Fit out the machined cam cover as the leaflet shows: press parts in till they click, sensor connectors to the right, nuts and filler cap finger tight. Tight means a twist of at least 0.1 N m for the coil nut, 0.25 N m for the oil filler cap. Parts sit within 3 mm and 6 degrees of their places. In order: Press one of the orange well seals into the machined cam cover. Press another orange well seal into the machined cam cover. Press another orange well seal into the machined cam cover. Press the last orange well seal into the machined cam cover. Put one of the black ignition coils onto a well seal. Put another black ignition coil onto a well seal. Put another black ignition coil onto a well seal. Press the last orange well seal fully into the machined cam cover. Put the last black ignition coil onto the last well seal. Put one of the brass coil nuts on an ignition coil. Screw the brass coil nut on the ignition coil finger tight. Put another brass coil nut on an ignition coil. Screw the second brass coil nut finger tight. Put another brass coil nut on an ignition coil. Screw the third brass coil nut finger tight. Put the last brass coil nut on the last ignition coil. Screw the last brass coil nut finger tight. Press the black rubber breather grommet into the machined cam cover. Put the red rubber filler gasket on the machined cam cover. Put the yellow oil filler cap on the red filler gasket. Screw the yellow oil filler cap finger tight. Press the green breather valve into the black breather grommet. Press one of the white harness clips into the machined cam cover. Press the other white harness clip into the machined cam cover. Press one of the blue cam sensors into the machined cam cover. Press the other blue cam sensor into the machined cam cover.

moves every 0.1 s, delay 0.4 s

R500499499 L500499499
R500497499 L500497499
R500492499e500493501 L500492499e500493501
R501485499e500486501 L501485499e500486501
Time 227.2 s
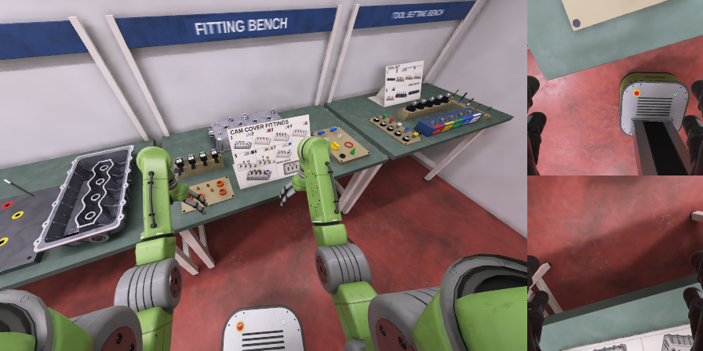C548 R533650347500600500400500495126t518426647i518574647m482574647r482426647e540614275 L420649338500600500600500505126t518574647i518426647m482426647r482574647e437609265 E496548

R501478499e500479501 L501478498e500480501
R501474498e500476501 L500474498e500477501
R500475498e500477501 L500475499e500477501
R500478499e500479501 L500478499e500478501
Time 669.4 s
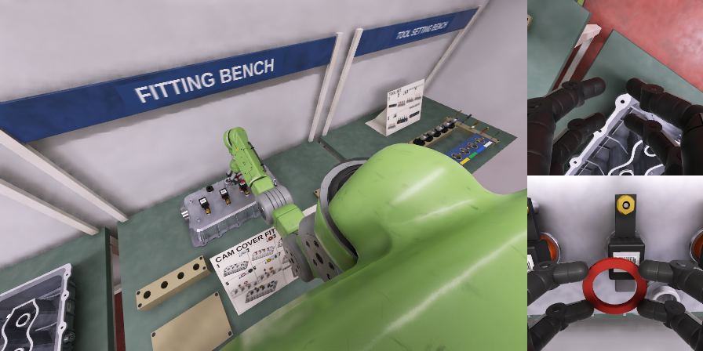C551 R468676381501600499413501451037t519473630i518526630m482526630r482473630e502620314 L378664179500600500452500412016t518516647i518484647m482484647r482517647e447619208 E462552

hold
hold
hold
hold
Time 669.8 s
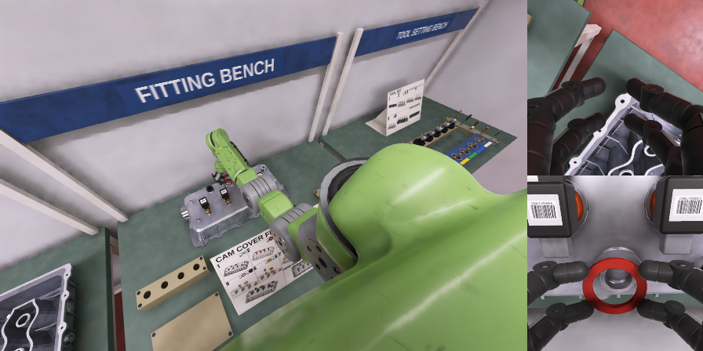C551 R451682384501600499413501451037t519473630i518526630m482526630r482473630e493615320 L378664179500600500452500412016t518516647i518484647m482484647r482517647e447619208 E462552

hold
R501499501
hold
hold
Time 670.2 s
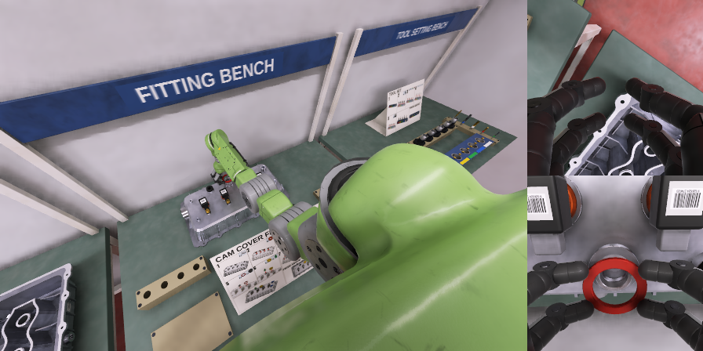C551 R450682385500600500413500451037t519473630i518526630m482526630r482473630e492616320 L378664179500600500452500412016t518516647i518484647m482484647r482517647e447619209 E462552

hold
R502506498
R502513498
R501513499
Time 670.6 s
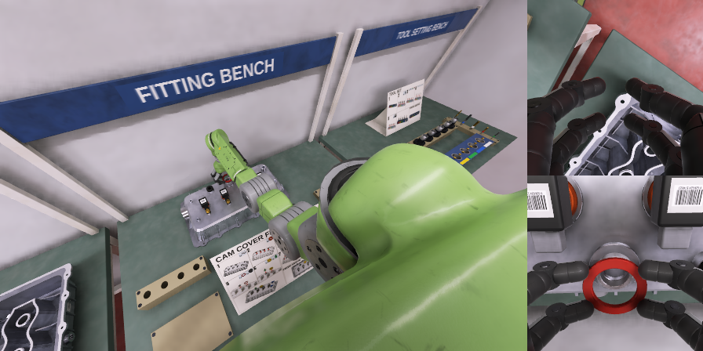C551 R451682385500600500413500451037t519473630i518526630m482526630r482473630e493615320 L378664179500600500452500412016t518516647i518484647m482484647r482517647e447619208 E462552

R500510499
R501509499
R501507499
R501503499
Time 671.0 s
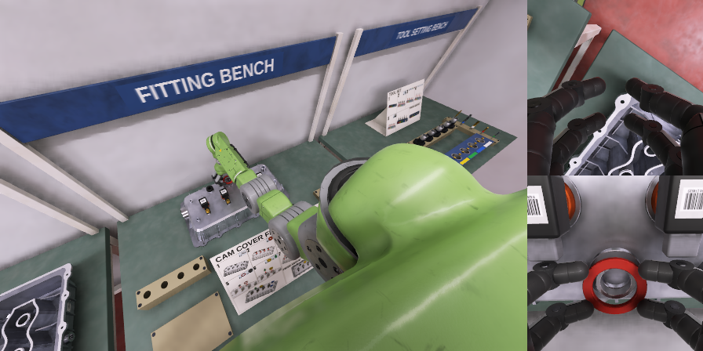C551 R451686385501600500413500451037t519473630i518526630m482526630r482473630e493616320 L378664179500600500452500412016t518516647i518484647m482484647r482517647e447619209 E462552

hold
R501500499
hold
hold
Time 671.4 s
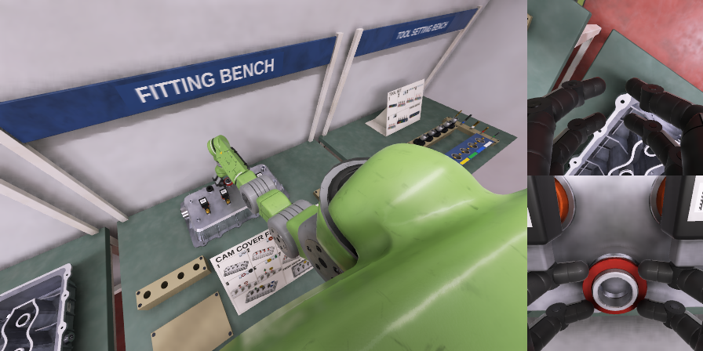C551 R451689385500600500413500451037t519473630i518526630m482526630r482473630e493617320 L378664179500600500452500412016t518516647i518484647m482484647r482517647e447619208 E462552

hold
Rt500501499i500498499m500498499r500503499
Rt500501500i500499500m500499500r500501500
Rt500499500i500501500m500501500r500499500
Rt500498500i500502500m500502500r500498500
Rt500497500i500503500m500503500r500497500
Rt500496500i500504500m500503500r500497500
Rr500497500
Rt500499500i500503500m500502500
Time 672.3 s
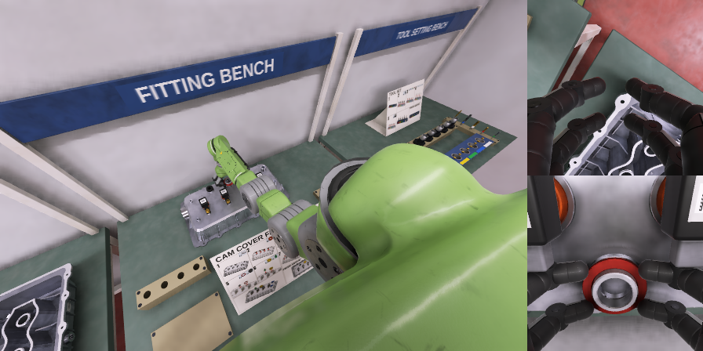C551 R451689385500600500413500451038t519472630i518526630m482527630r482473630e493617321 L378664179500600500452500412016t518516647i518484647m482484647r482517647e447619209 E462552

hold
hold
hold
hold
hold
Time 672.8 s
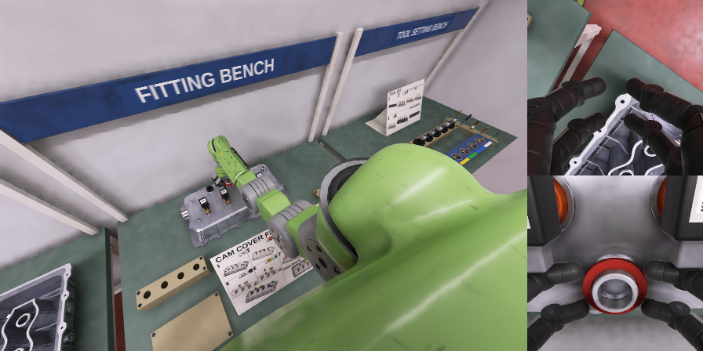C551 R451690385500600500413500451047t519468630i518531630m482530630r482469630e493617320 L378664179500600500452500412016t518516647i518484647m482484647r482517647e447619208 E462552

R500499499
hold
R501499499
hold
R501498499
R501491499
R501483499
R501474499
R501469499e499488500
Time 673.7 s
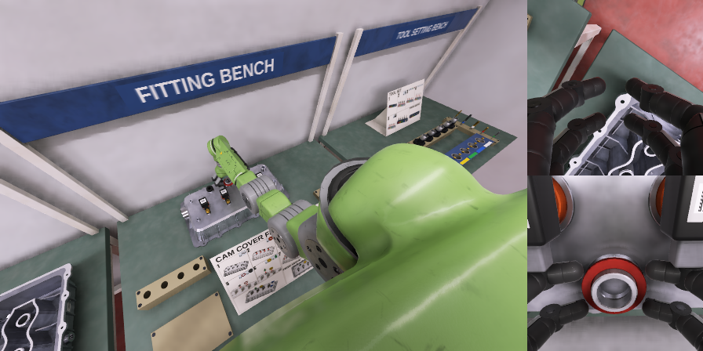C551 R451689385500600500413500451047t519468630i518531630m482531630r482469630e493617320 L378664179500600500452500412016t518516647i518484647m482484647r482517647e447619208 E462552

R501473499
R501481499
R501490500
R500496500
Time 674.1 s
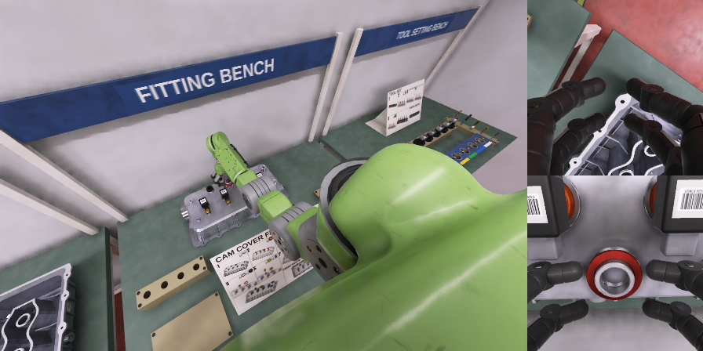C551 R451683385500600500413500451047t519468630i518531630m482531630r482469630e493616320 L378664179500600500452500412016t518516647i518484647m482484647r482517647e447619208 E462552

hold
hold
Rt500500501i500500501m500501501r500499501
Rt500495506i500505506m500506506r500495506
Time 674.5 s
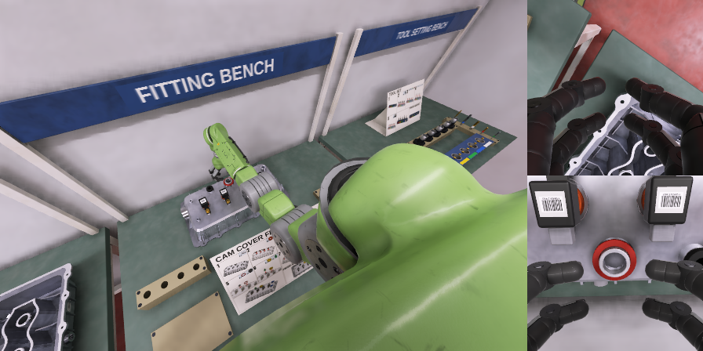C551 R451674385500600500413500451047t519468630i518531630m482531630r482469630e493613320 L378664179500600500452500412016t518516647i518484647m482484647r482517647e447619209 E462552

Rt500486513i500518514m500519514r500482514
Rt500471515i500533515m500533515r500468515
Rt500468510i500535509m500535509r500465509
Rt500476504i500523503r500477503
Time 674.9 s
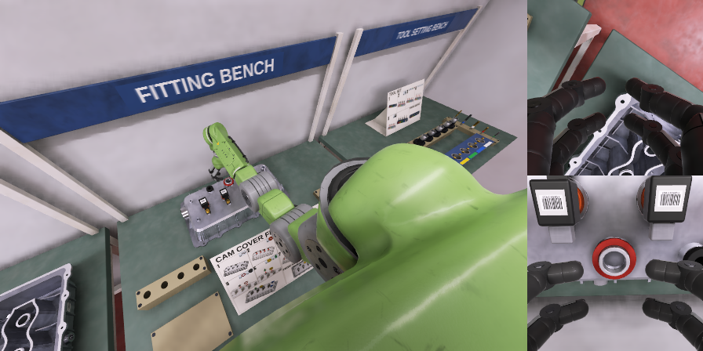C551 R451674385500600500413500451048t519468631i518532631m482531631r482468631e493613320 L378664179500600500452500412016t518516647i518484647m482484647r482517647e447619208 E462552

Rt499486500i500510500m500510500r500489500
Ri500503500
Rt500497499
R503499498t500503499i500497500m500496500r500503500
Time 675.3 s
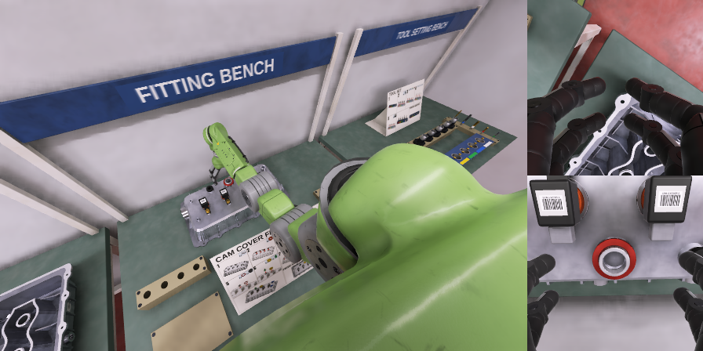C551 R451674385500600500413500451117t519436648i518568647m482569647r482432647e493613320 L378664179500600500452500412016t518516647i518484647m482484647r482517647e447619208 E462552

R513499496t500510500i500491500m500491500r500509500
R525499495t500512500i500488500m500488500r500511500
R539499492t500510500i500489500m500489500r500511500
R549498489t500507500i500489500m500489500r500511500
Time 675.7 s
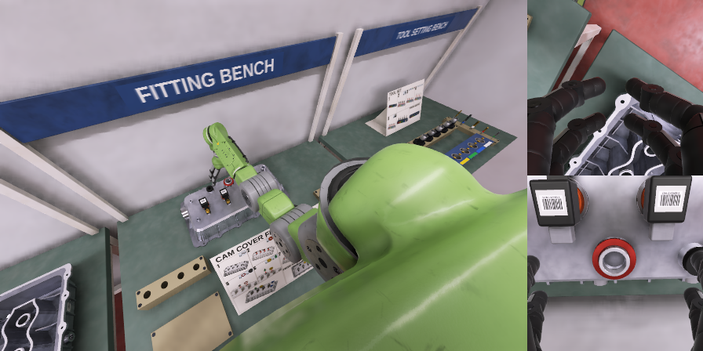C551 R451674385500600500413500451126t518426647i518574647m482574647r482426647e493613320 L378664179500600500452500412016t518516647i518484647m482484647r482517647e447619208 E462552

R554499488t500505500i500489500m500489500r500511500
R555500489t500505500i500489500m500489500r500511500
R555501489499501499500t500506500i500489500m500489500r500511500
R554501489t500507500i500489500m500489500r500511500
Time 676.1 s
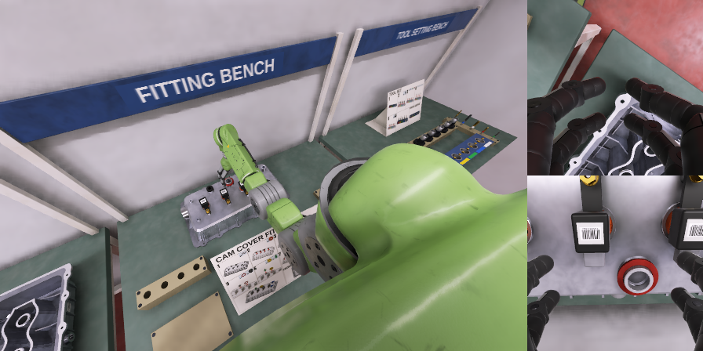C551 R464674382500600500413500451105t518440647i518560647m482560647r482439647e500617315 L378664179500600500452500412016t518516647i518484647m482484647r482517647e447619208 E462552

R554502488t500508500i500489500m500488500r500511500
R555503488t500508500i500489500m500488500r500511500e521501481
R554504488500501499500t500509500i500488500m500488500r500512500
R555504488t500509500i500488500m500488500r500512500
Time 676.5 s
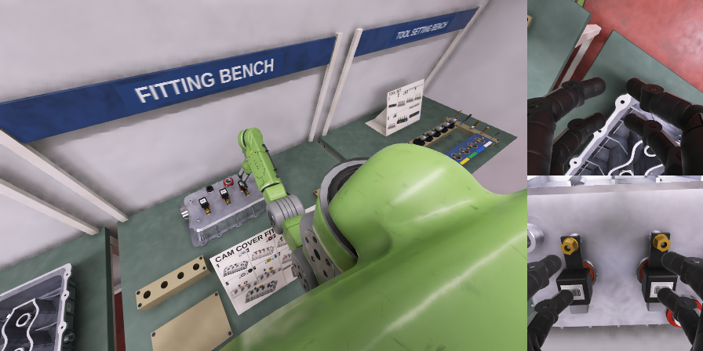C551 R487673377500600500412500452084t518447647i518547647m482547647r482453647e512622306 L378664179500600500452500412016t518516647i518484647m482484647r482517647e447619209 E462552

R555504489t500509500i500488500m500488500r500513500
R554504489t500512500i500493500m500494500r500511500
R554505488499501499500t500512500i500494500m500494500r500506500
R554506487t500513500i500495500r500504500
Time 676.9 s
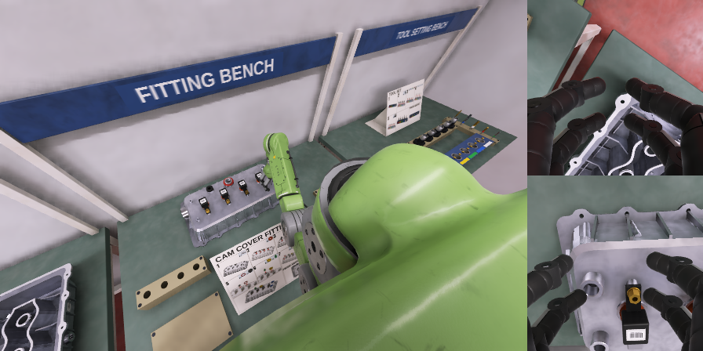C551 R510675371500600501412500452060t518458647i518534647m482533647r482466647e521624297 L378664179500600500452500412016t518516647i518484647m482484647r482517647e447619209 E462552

R554507486t500503499i500494499m500494499r500506499
R553506486t500505498i500489497m500490497r500510497
R553507485500501499500t500502499i500499499m500499499r500501499
R553508484t500506499i500496499m500497499r500503499
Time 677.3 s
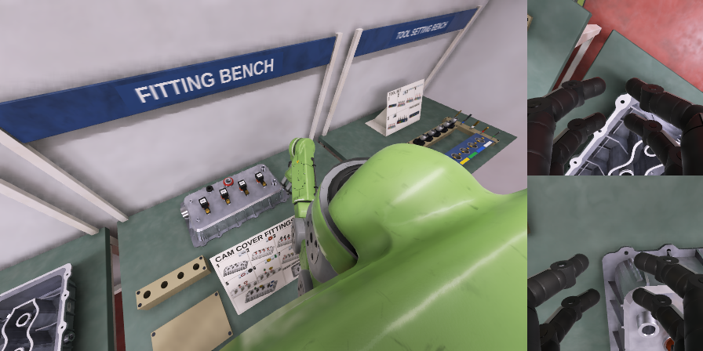C551 R534677366500600500412500453036t518472647i518524647m482523647r482477647e527625291 L378664179500600500452500412016t518516647i518484647m482484647r482517647e446619209 E462552

R552509483t500500501i500505502m500505502r500495502
R551509482t500501501i500504501r500496501
R551509481e512497500
R551509481500501499500
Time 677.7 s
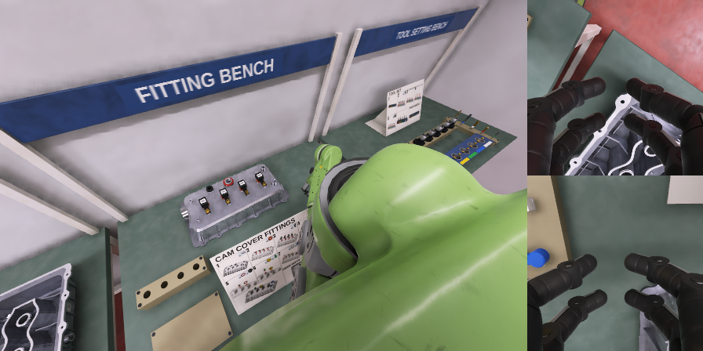C551 R557680359499600500411499454023t518478646i518517645m482517645r482484645e532626287 L378664179500600500452500412016t518516647i518484647m482484647r482517647e446619209 E462552

R550509480
R546509481
R538507485
R527505489
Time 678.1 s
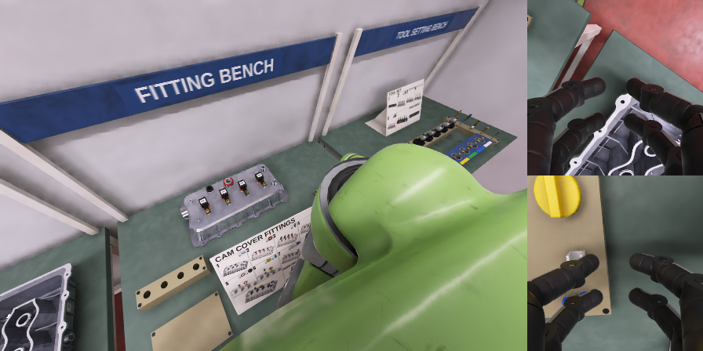C551 R580684351499600500411499454026t518479647i518521646m482521647r482480647e537626287 L378664179500600500452500412016t518516647i518484647m482484647r482517647e446619209 E462552

R513503494
R503500498
R500499499
hold
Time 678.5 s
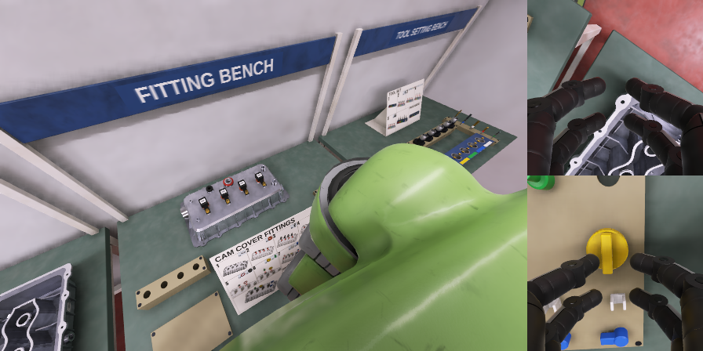C551 R598688344499600500411500455026t518479647i518521646m482521647r482479647e544626288 L378664179500600500452500412016t518516647i518484647m482484647r482517647e446619209 E462552

hold
hold
hold
hold
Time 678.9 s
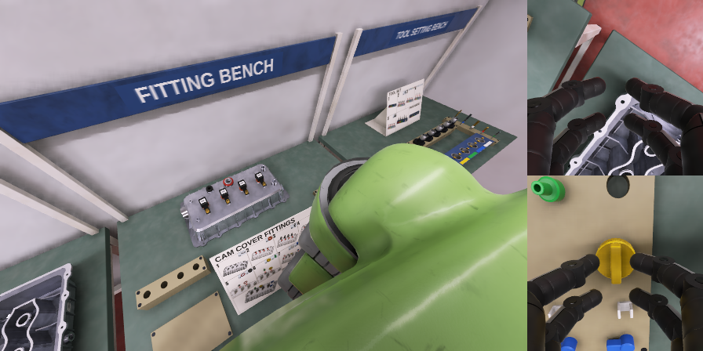C551 R600688343500600500411500455026t518479647i518521646m482521647r482479647e545626288 L378664179500600500452500412016t518516647i518484647m482484647r482517647e446619209 E462552

R499500500
hold
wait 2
R499506499
R499513499
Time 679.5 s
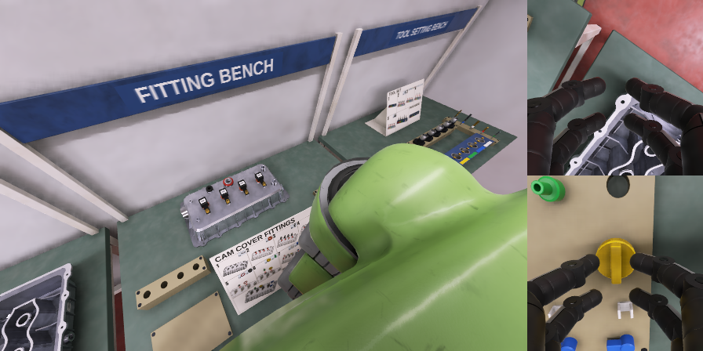C551 R600688343500600500411500455026t518479647i518521646m482521647r482479647e545626288 L378664179500600500452500412016t518516647i518484647m482484647r482517647e446619209 E462552

R499516500
R500517500
R500514500
R500509499
R499504499
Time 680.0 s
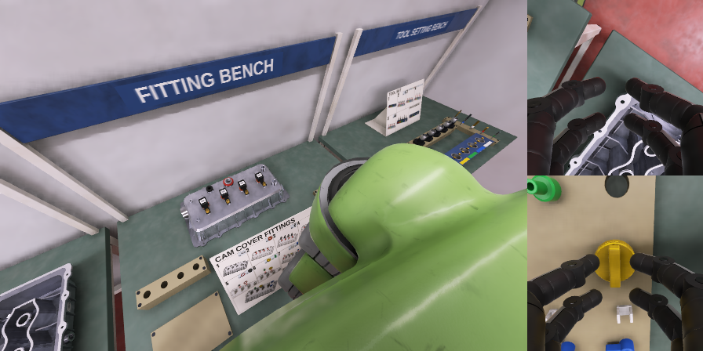C551 R600691343500600500411500455026t518479647i518521646m482521647r482479647e545627288 L378664179500600500452500412016t518516647i518484647m482484647r482517647e446619209 E462552

hold
hold
Rt500503500i500498500m500496500r500503500
R500500499t500505500i500495500m500494500r500505500
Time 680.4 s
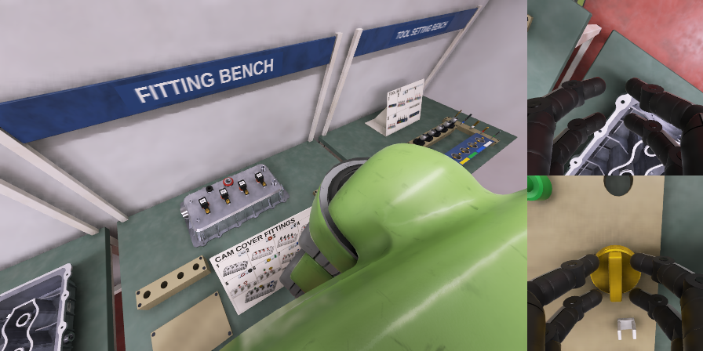C551 R599698343500600500411500455026t518479647i518521646m482521647r482479647e545629288 L378664179500600500452500412016t518516647i518484647m482484647r482517647e446619209 E462552

Rt500505500
Rt500505500i500495500m500494500r500505500
Rt500505500i500495500m500494500r500505500
Rt500505500i500495500m500495500r500505500
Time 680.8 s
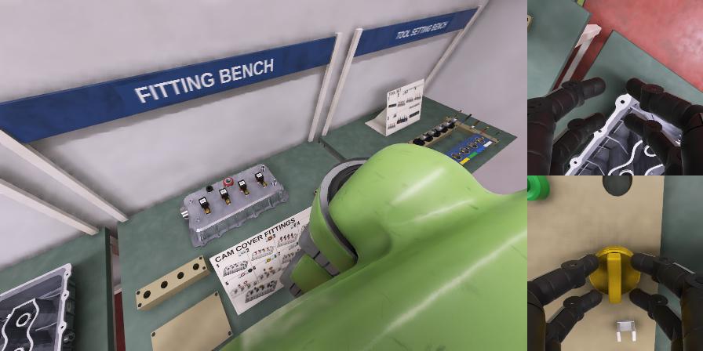C551 R599698343500600500411500455025t518480647i518521646m482520647r482480646e545629288 L378664179500600500452500412016t518516647i518484647m482484647r482517647e446619209 E462552

Ri500495500r500505500
Rt500505498i500493497m500491496r500507497
Rt500513493i500481490m500479489r500520490
Rt500519489i500473485m500471483r500527484
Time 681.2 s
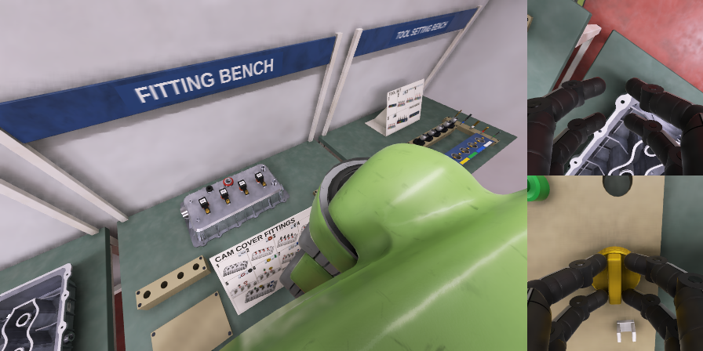C551 R599698343500600500411500455012t518487647i518515647m482513647r482486647e545629288 L378664179500600500452500412016t518516647i518484647m482484647r482517647e446619209 E462552

R500498500t500517491i500476488m500474486r500525487
R500493500t500518490i500474486m500472484r500527485
R500487500t500520489i500471483m500469481r500529483
R500483499t500521489i500470483m500468481r500530483
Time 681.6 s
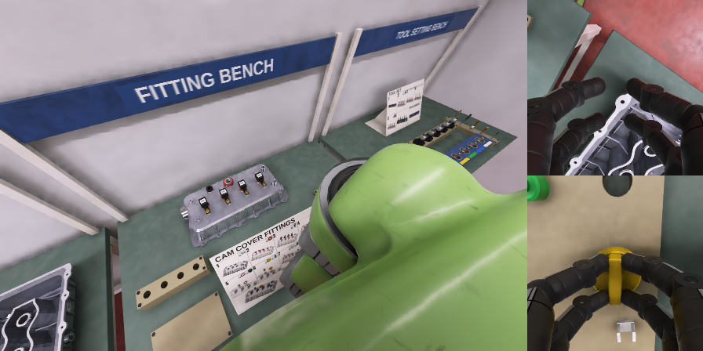C551 R599698343500600500411500455007t518489646i518512646m482511646r482488646e545629288 L378664179500600500452500412016t518516647i518484647m482484647r482517647e446619209 E462552

R500482499
R500488499r500531482
hold
hold
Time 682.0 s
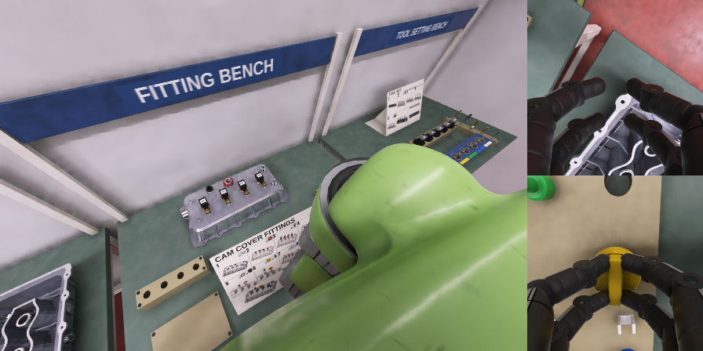C551 R599694343500600500411500455006t518490646i518512646m482510646r482489646e545628288 L378664179500600500452500412016t518516647i518484647m482484647r482517647e446619209 E462552

hold
R490498503500496500500
R478495507500491500500
R467491510500486500500
R458489513500481500500r500530483
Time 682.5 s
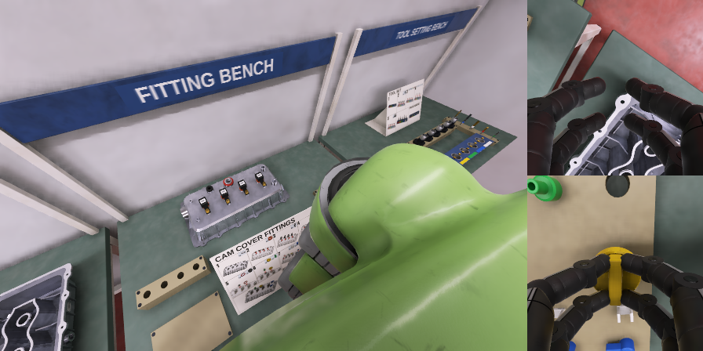C551 R600690343500600500411500455006t518490646i518512646m482510646r482489646e545627288 L378664179500600500452500412016t518516647i518484647m482484647r482517647e446619209 E462552

R453489515500479500500
R453489515500478501500
R452489516500478501500
R452490516500479501500e489492498
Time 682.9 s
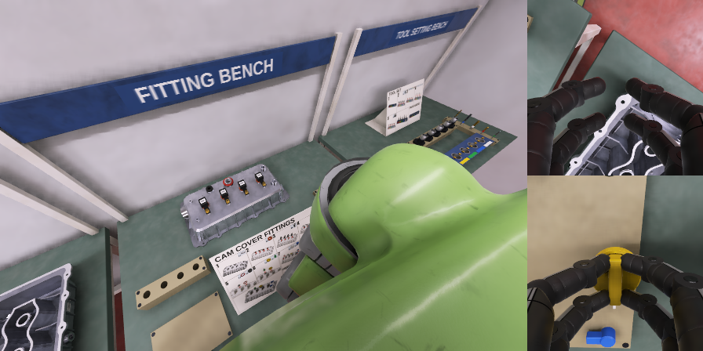C551 R591688346501600500417500444006t518490646i518512646m482510646r482489646e541627287 L378664179500600500452500412016t518516647i518484647m482484647r482517647e446619209 E462552

R452490516500479501500
R452490515500478501500
R453490515500478501500
R452491515500478501500
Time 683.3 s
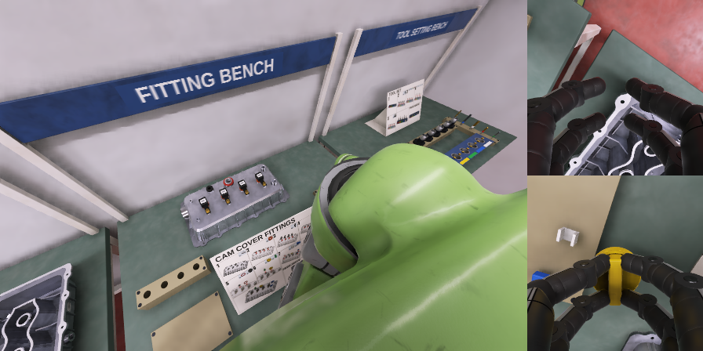C551 R571684353501600500440501420006t518490646i518512646m482510646r482489646e535625285 L378664179500600499452500412016t518516647i518484647m482484647r482517647e447619209 E462552

R451491514501478501500
R451491512501478501500
R452491511500479501500
R451490511500479501500
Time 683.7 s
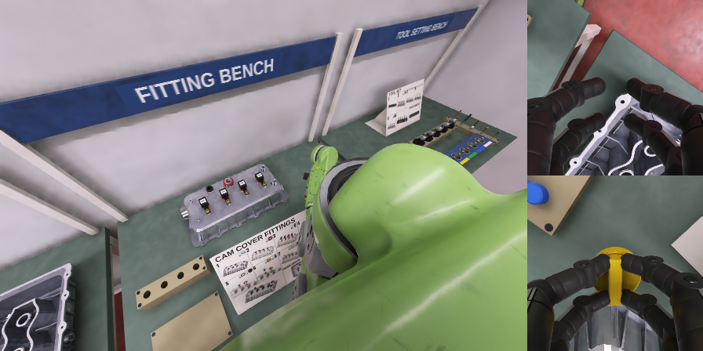C551 R549679360501600500470500405006t518490646i518512646m482510646r482489646e530622286 L378664179500600500452500412016t518516647i518484647m482484647r482517647e446619209 E462552

R451490511500478501500
R451491510500478501500
R451491510500478501500
R451491511500478501500
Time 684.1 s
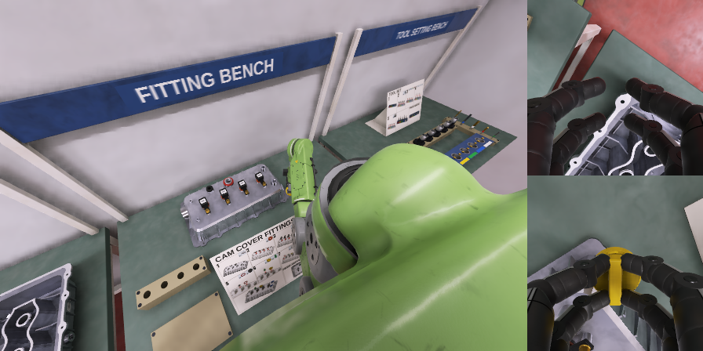C551 R528676367501600500503500400006t518490646i518512646m482510646r482489646e526620290 L378664179500600500452500412016t518516647i518484647m482484647r482517647e446619209 E462552

R451492511500479501500
R451493510501479501500
R452494510501478501500
R451496511500478501500
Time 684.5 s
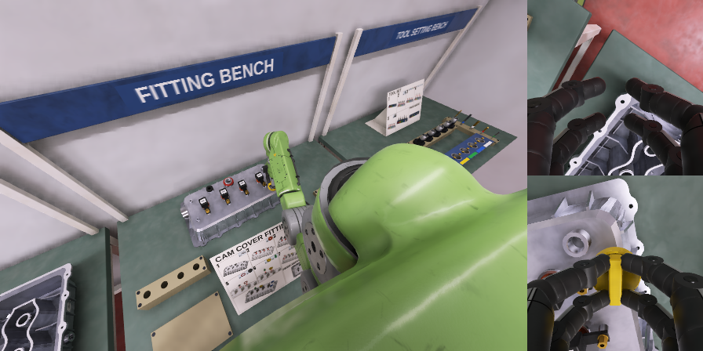C551 R506672372501600500536499407006t518490646i518512646m482510646r482489646e520617297 L378664179500600500452500412016t518516647i518484647m482484647r482517647e447619209 E462552

R451497511501478501500
R451499511501478502500
R453502511501479502500
R456504510501480501500
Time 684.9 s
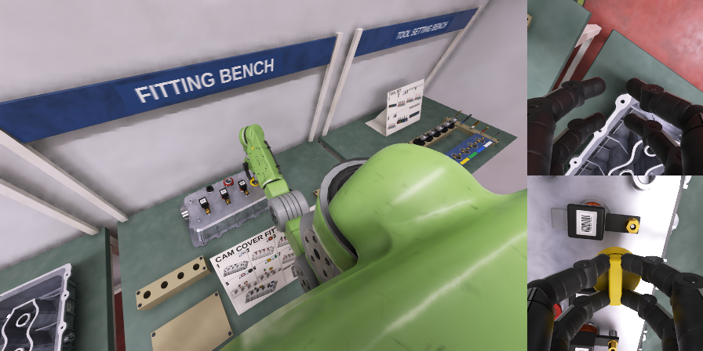C551 R484669377501600500565499424006t518490646i518512646m482510646r482489646e511613306 L378664179500600500452500412016t518516647i518484647m482484647r482517647e447619209 E462552

R466505508501485501500
R477505505501490501500
R490503502501495501500
R499500501
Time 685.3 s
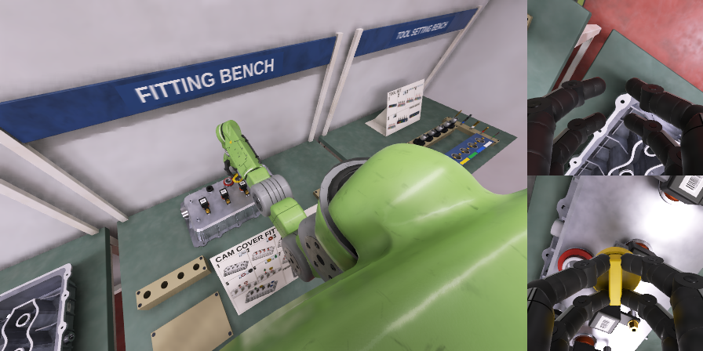C551 R462670382500600500586499449006t518490646i518512646m482510646r482489646e500608315 L378664179500600500452500412016t518516647i518484647m482484647r482517647e447619209 E462552

hold
hold
hold
hold
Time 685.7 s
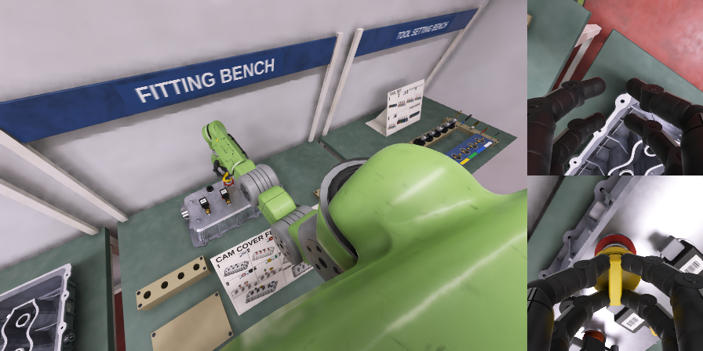C551 R451672384501600500594499465006t518490646i518512646m482510646r482489646e493605320 L378664179500600500452500412016t518516647i518484647m482484647r482517647e447619208 E462552

hold
R502499499
hold
hold
